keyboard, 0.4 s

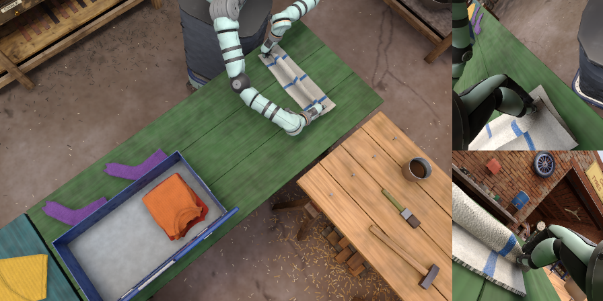R 454 1434 670, 49 79 38, 70 -61 37, 2, tips 14 28 105, 18 43 106, 4 43 106. L 227 1429 960, 24 95 19, 69 -31 65, 0, tips 11 -31 105, 14 -44 105, 3 -43 105. Base. Camera 1470, 2 95 31, 100 -2 0

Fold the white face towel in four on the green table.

R> f1 x2 L> f1
